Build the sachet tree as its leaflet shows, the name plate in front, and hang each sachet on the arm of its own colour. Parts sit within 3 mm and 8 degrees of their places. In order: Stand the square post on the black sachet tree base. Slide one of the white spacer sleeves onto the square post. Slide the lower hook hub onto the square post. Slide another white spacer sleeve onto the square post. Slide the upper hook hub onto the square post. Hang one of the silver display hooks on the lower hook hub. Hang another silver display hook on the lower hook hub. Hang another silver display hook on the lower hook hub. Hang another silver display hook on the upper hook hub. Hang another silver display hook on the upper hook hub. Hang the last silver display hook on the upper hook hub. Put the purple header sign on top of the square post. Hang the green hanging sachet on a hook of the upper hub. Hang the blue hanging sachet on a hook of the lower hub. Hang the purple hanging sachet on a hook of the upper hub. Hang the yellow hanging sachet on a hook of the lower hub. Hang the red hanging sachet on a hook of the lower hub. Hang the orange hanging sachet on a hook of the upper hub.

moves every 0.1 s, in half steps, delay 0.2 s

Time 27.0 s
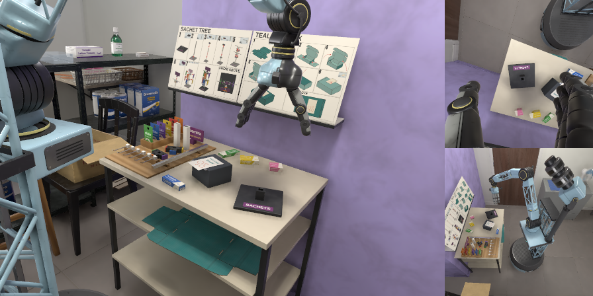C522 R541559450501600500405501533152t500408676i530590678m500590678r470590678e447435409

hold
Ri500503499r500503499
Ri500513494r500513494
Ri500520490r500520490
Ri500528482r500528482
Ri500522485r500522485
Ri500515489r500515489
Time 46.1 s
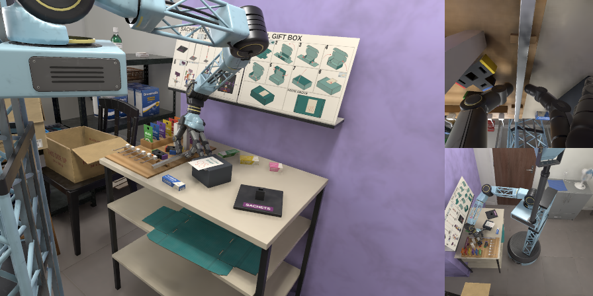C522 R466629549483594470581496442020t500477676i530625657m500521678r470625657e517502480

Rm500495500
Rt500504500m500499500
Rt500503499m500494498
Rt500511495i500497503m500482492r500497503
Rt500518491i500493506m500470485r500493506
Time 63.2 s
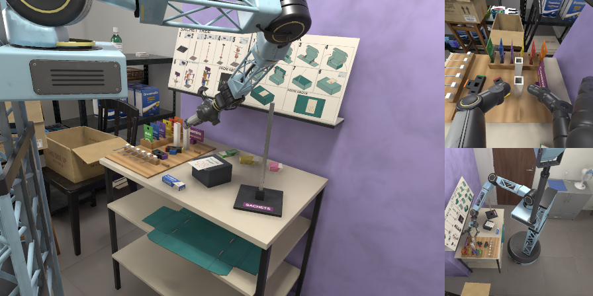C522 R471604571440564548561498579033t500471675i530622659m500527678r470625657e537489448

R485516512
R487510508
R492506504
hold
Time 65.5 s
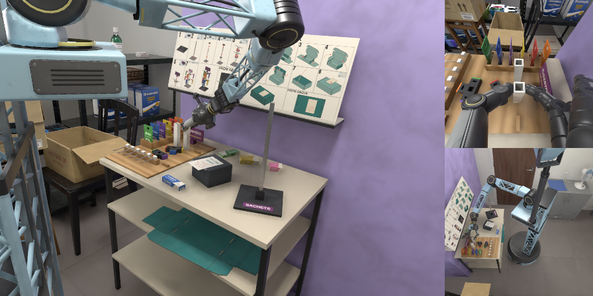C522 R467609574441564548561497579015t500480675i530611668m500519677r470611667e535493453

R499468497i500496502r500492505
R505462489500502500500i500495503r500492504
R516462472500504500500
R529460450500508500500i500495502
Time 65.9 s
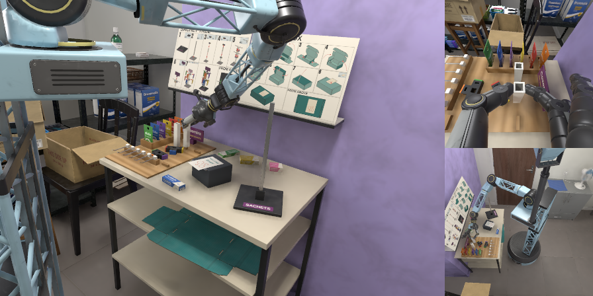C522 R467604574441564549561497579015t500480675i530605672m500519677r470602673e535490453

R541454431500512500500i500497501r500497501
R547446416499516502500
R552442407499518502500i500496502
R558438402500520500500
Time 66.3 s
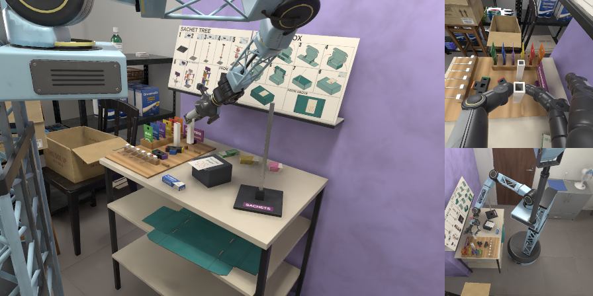C522 R474596564445565552567496575015t500480675i530599674m500519677r470596676e539480443

R561438401500522500500
R561436401499524502500
R562436404499526502500
R562434407502528501500
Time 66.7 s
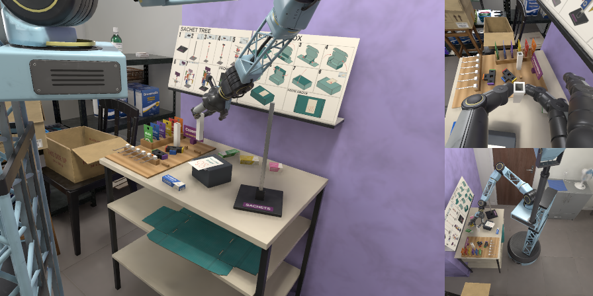C522 R486583544453565560577496563015t500480675i530596676m500519677r470595676e542467420

R561432408502528501500
R563430410500530500500
R565428413499532502500
R566426419499536502500
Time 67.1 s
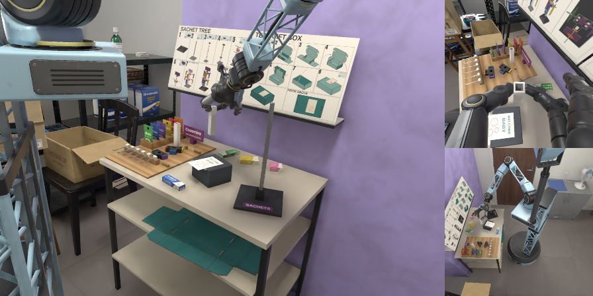C522 R498570525466564569588496547015t500480675i530595676m500519677r470595676e540453393

R569424421502538501500
R569420426500540500500
R568418430500540500500
R569416433500540500500
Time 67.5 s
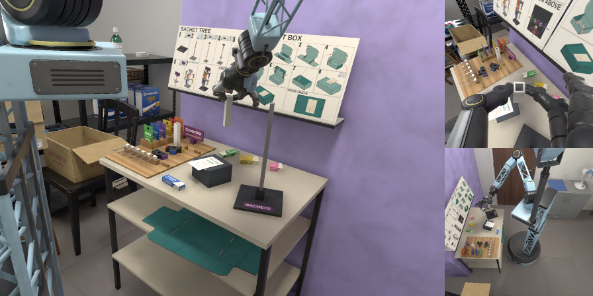C522 R512554509485564575597497523015t500480675i530595676m500519677r470595676e530438371

R570418434500538500500
R573418431500534500500
R571418430500530500500
R568424427503526499500
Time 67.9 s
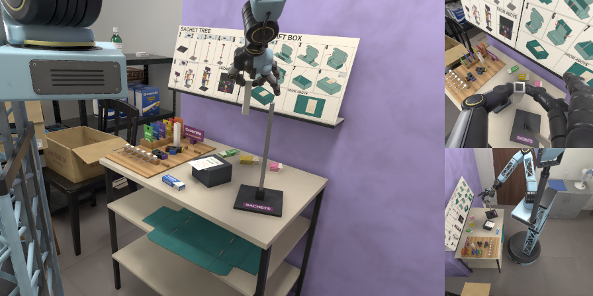C522 R527538495505565576600497496015t500480675i530595676m500519677r470595676e515421355

R561432430503520499500
R549448441503514499500
R532468463500508500500
R514486483
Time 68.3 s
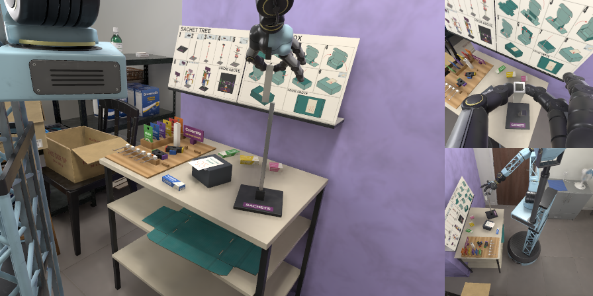C522 R540523480518565574598497479015t500480675i530595676m500519677r470595676e497408344

hold
R502498497
R501500498
hold
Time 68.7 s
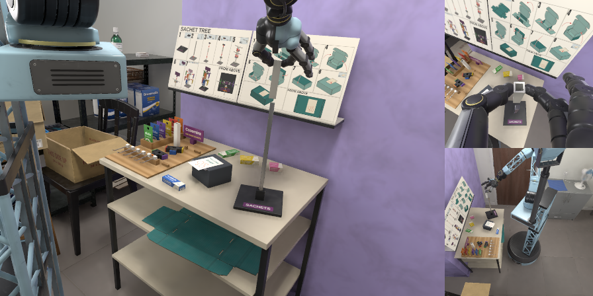C522 R543520477520565574597497477015t500480675i530595676m500519677r470595676e491405341

R499500502
hold
hold
hold
R499500497e511498495
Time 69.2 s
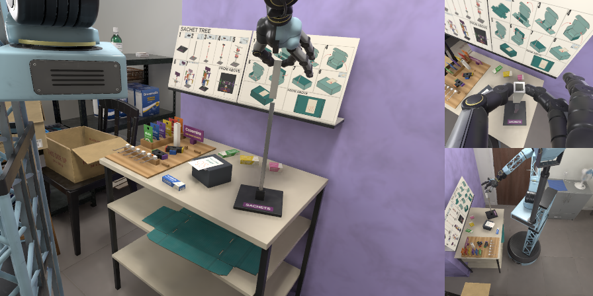C522 R543520477520565574597497477015t500480675i530595676m500519677r470595676e491405341

R498500489501502498500e504498486
R496500478
R494504469501502498500
R497504476
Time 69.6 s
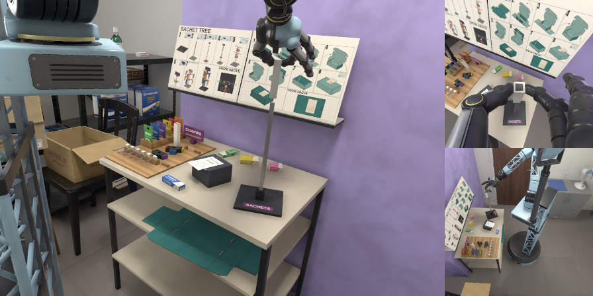C522 R543520475521564574597496476015t500480675i530595676m500519677r470595676e492405340

R499510487
R499514497
R500516500
R498514499
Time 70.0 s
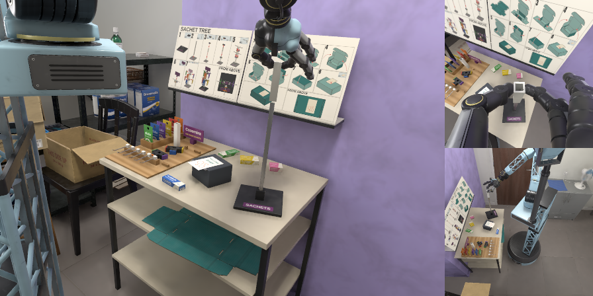C522 R542521471521564574597496476015t500480675i530595676m500519677r470595676e490407336

R500512500
R500510500
R502508501
R500502500
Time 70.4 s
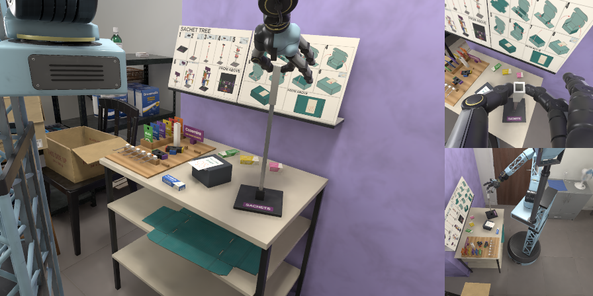C522 R542524471521564574597496476015t500480675i530595676m500519677r470595676e492409335

hold
hold
hold
hold
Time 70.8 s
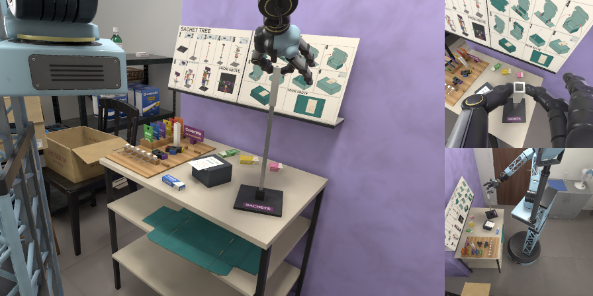C522 R542525471521564574597496476015t500480675i530595676m500519677r470595676e493410335

R498502499
R500508500
R500520500
R500542500
R500564500
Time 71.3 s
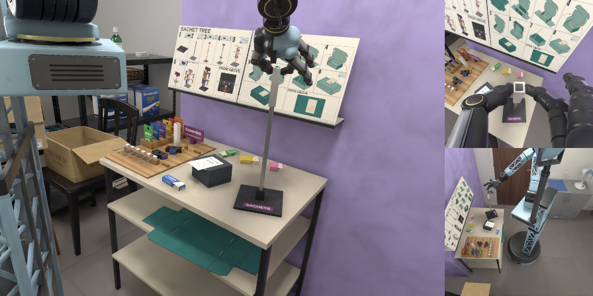C522 R542526471521564574597496476015t500480675i530595676m500519677r470595676e493410335

R500576500
R500578500
R500576500498502499500
R500576500
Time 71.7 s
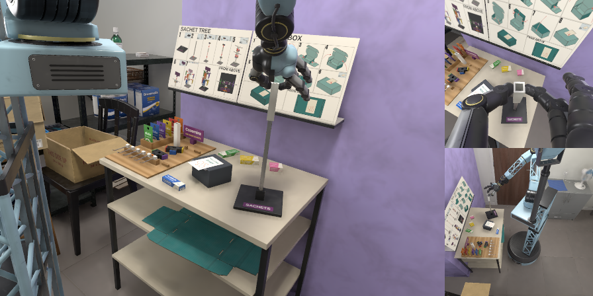C522 R542538471521564574597496476015t500480675i530595676m500519677r470595676e501420334

R500576500
R500576500500500500500
R500576500
R500576500
